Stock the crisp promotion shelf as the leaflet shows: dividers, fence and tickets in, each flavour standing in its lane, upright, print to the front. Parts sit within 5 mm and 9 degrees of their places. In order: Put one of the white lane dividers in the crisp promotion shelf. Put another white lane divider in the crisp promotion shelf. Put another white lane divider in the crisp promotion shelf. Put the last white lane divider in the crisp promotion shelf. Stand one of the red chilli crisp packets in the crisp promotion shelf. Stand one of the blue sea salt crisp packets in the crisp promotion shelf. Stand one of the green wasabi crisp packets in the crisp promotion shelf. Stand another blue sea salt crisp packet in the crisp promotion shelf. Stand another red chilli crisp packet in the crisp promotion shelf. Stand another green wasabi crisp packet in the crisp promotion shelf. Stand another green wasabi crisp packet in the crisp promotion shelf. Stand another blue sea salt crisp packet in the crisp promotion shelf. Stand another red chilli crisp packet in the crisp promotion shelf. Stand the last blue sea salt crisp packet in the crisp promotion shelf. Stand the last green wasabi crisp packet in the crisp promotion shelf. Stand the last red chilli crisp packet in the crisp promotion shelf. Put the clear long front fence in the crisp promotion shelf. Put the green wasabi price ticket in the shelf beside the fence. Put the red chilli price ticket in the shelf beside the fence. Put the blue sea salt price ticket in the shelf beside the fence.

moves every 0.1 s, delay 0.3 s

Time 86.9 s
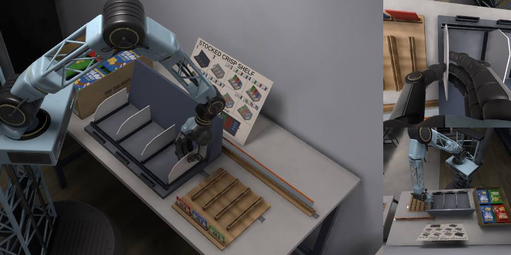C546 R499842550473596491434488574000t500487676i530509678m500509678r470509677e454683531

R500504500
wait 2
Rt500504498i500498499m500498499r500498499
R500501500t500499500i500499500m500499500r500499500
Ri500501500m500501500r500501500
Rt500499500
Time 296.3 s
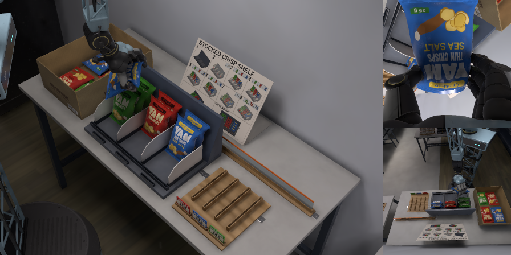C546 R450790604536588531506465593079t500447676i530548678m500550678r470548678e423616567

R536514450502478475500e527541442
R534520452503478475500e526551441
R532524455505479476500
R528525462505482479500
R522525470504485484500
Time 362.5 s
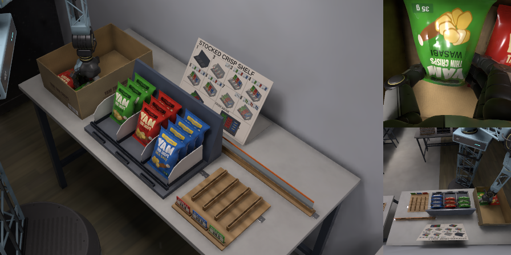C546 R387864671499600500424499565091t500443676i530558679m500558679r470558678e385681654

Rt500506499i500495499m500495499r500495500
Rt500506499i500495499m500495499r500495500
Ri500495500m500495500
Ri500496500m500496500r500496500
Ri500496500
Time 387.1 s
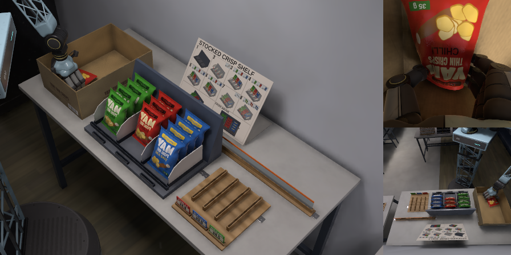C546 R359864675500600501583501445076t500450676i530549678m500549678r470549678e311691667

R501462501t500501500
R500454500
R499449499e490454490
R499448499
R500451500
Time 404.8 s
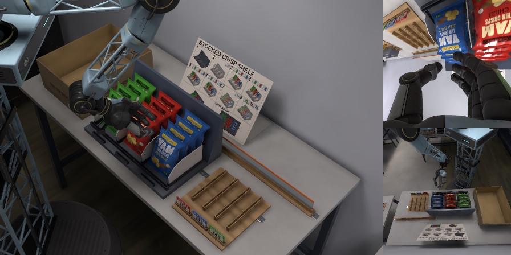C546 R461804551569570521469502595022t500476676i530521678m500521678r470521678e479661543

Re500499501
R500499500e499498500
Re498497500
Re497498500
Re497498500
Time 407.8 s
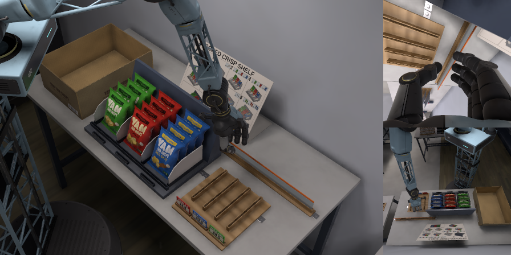C546 R544825549527596503547484587022t500476676i530521678m500521678r470521678e476652543

R533517499503509505500e504545508
R531517498503508505500e502548502
R528519499502507505500
R523522498502507504500
R515521500501505502500
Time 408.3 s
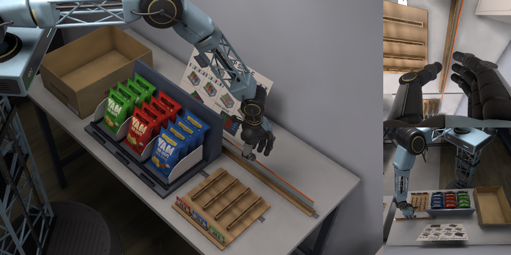C546 R564835548513599505565487575022t500476676i530521678m500521678r470521678e480677549

R507519499
R502513500
R500507499501500499500
hold
hold
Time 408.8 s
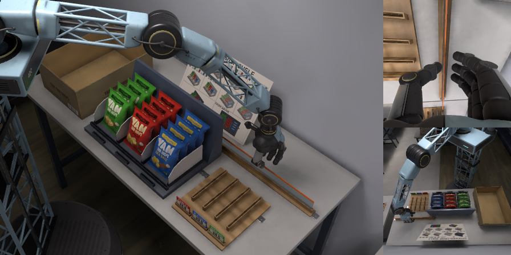C546 R573846547507600506572490569022t500476676i530521678m500521678r470521678e478703548

hold
hold
R500500500
hold
hold
R497507501
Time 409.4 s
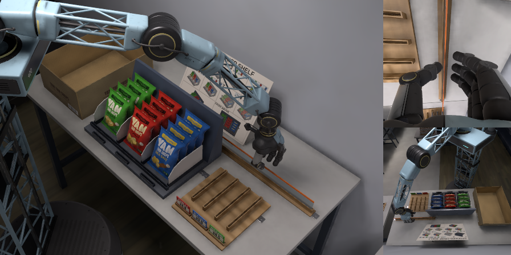C546 R573847547508599507572489569022t500476676i530521678m500521678r470521678e478705547

R495515502t500502500i500499500m500498500r500499500
R496518501t500506500i500495500m500495500r500496500
R499516500499500500500
R499510500t500506500i500495500m500495500r500496500
R500503501500500500500t500506500i500495500m500495500r500496500
Rt500506500i500495500m500495500r500496500
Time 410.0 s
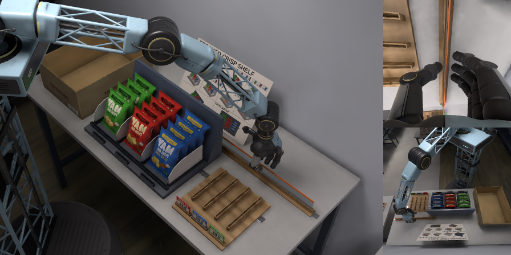C546 R572852548508599507572489569018t500478676i530520678m500519678r470520678e477709547

Rt500506500i500495500m500495500r500496500
Rt500506500i500495500m500495500r500496500
Rt500502500i500495500m500495500r500496500
Rt500500499i500499500m500499500r500496500
Rr500496500
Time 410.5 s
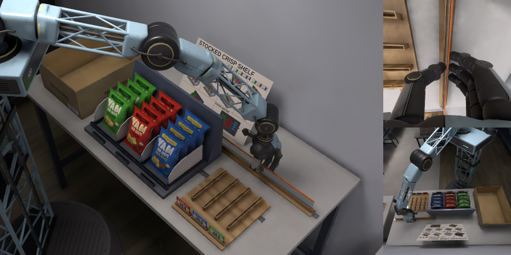C546 R571854548507600507572490569004t500485676i530513678m500513678r470515678e477713547

R500499500t500503499i500498499m500498499r500501500
R500494500t500507498i500497499m500496499r500500499
R500487500t500510496i500495498m500495498r500498498
R500478500t500511496i500494498m500494498r500496499
R500470500r500496499
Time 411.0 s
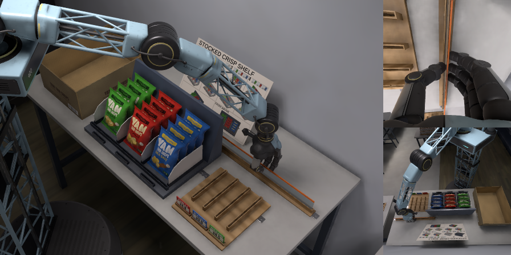C546 R572854548508599507572490569001t500486676i530510678m500510679r470510678e477713547

R500461499
R500454499
R501447500
R500444500
R499448501
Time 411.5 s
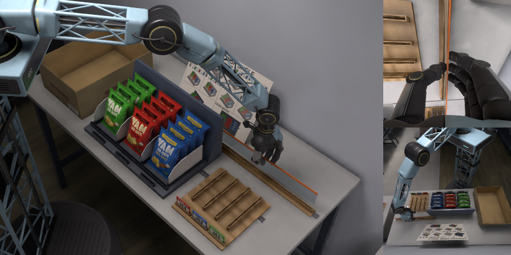C546 R571841548508599507572490569000t500488676i530509678m500510679r470511678e479696548

R498455503e496460506
R494464507e496467510
R489470512
R480472516500500501500
R471470516
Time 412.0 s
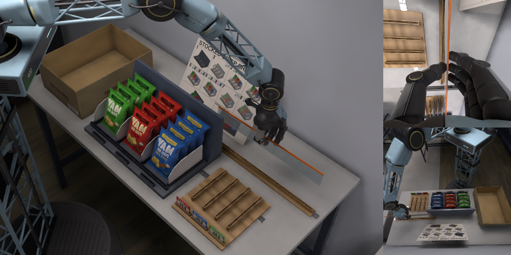C546 R571814548508599507572489569000t500488676i530509678m500510679r470511678e479669549

R460472515
R452475513501500501500
R446481510
R442486506500500502500
R440491504500500502500e483464502
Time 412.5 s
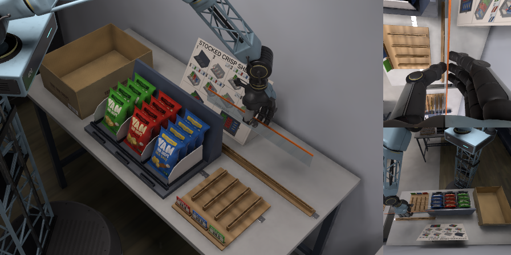C546 R558798556508599507572489569000t500488676i530509678m500510679r470511678e473646555

R439495504e484469498
R438500502e487475494
R439503500501500502500e489480492
R440506501e492485490
R440509502
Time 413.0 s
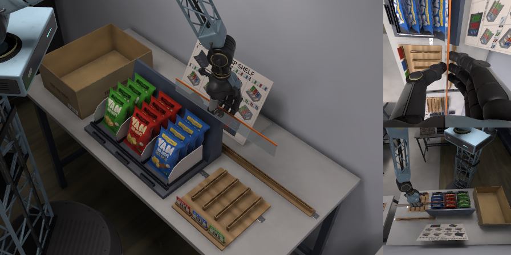C546 R529792560508599508572489569000t500488676i530509678m500510679r470511678e463623555

R440512503
R441514503
R442517504
R443520505501500502500
R444523506
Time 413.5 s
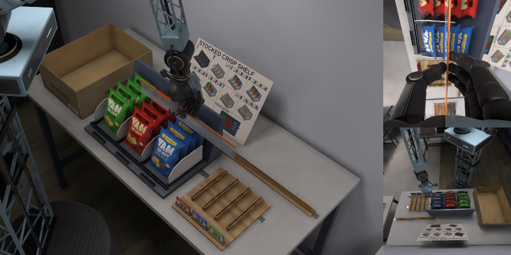C546 R493796562507599508572489568000t500488676i530509678m500510679r470511678e459616549

R445525507t500509496r500495497
R446528507
R449530507501500501500e520545486
R455529507e519546487
R462526506
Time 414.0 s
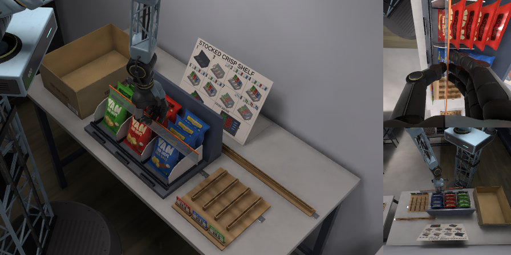C546 R462808565505599509572490568000t500488676i530509678m500510679r470511678e465626541

R470523505
R478521504
R487524504
R495528505
R501530506e507532502
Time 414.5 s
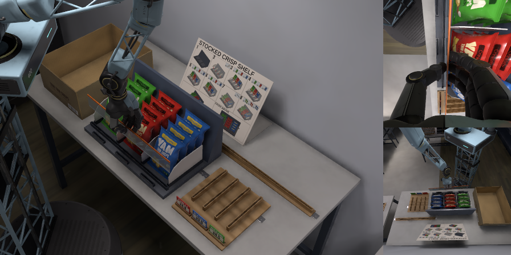C546 R439823569505599510572490568000t500488676i530509678m500510679r470510677e475649537

R504529506
R503523503
R501515501
R501507500
R500503500
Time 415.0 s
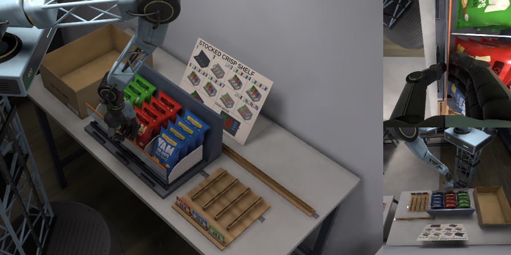C546 R436838571504599510572490568000t500488676i530509678m500510679r470511677e479667538

hold
hold
hold
hold
hold
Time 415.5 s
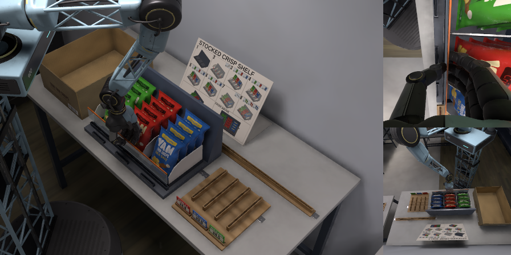C546 R437843572504599510572490568000t500488676i530509678m500510679r470511677e479672539

Rm500494497r500496499
R500501499501501500500
R499502499
R499503499501501500500
R499504499
R500505499
R500505500
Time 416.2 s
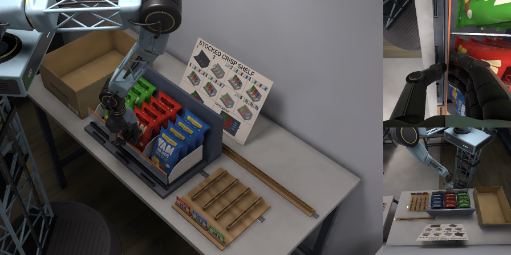C546 R437844571504599511573489568000t500488676i530509678m500510678r470511678e479673537

R500505500
R500505500
R500504500
R501503499
R502503498
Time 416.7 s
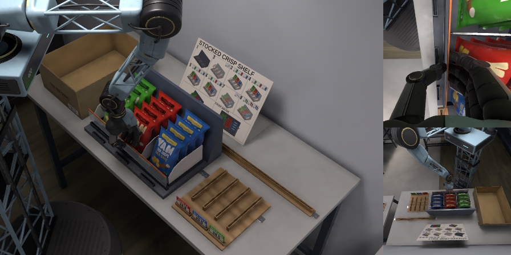C546 R437846571504599511573489567000t500488676i530509678m500510678r470511677e480676536

R502502497
R503501496
R503501497
R501502498499500499500
R501504499498500498500
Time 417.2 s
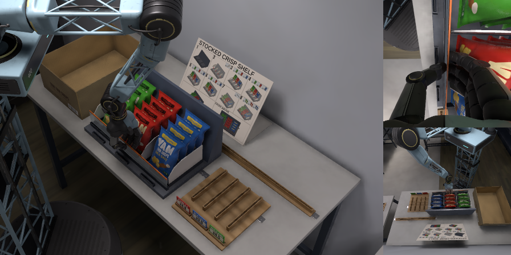C546 R437848570504599511573489567000t500488676i530509678m500510678r470511677e480678535

R501505500498500498500
R501504499
R501504499499500499500
R501505499499500498500
R500505500
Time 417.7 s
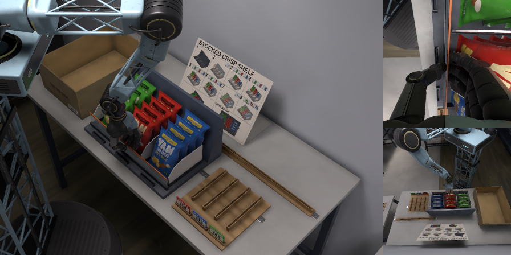C546 R437850571506599509573489567000t500488676i530509678m500510678r470511677e480679537

R500504499499500499500i500494497m500494498
hold
hold
R501501499t500506497i500495498m500495498r500497499
Rt500502499i500498499m500498499r500499499
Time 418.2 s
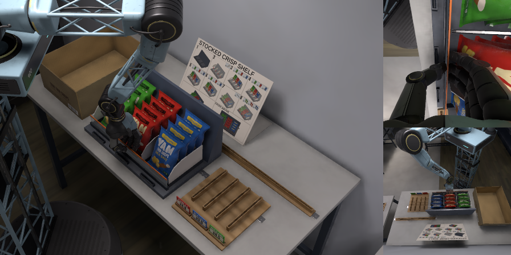C546 R437852571508599508573489568000t500488676i530509678m500510678r470510677e480682540

Rt500499500i500501500m500501500r500501500
hold
Rt500499500i500501500m500501500r500501500
Rt500499500i500501500m500501500r500501500
Rt500497500i500503500m500503500r500503500
Rt500495500i500504500m500504500r500504500
Ri500504500m500504500
Rt500498500
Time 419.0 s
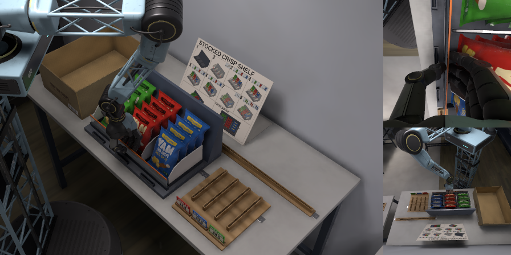C546 R437852571508599508573489568002t500486676i530511678m500511678r470512677e480682540

Rr500500501
hold
hold
hold
hold
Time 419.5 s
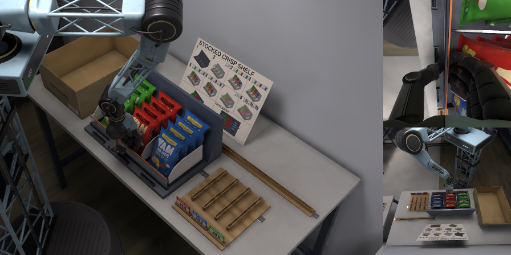C546 R437852571508599508573489568011t500482676i530515678m500516678r470516678e480682540

R500498500
R500491500e500491498
R500484500e500483497
R503480497e499478496
R507478493e498474493
R515479485e497470487
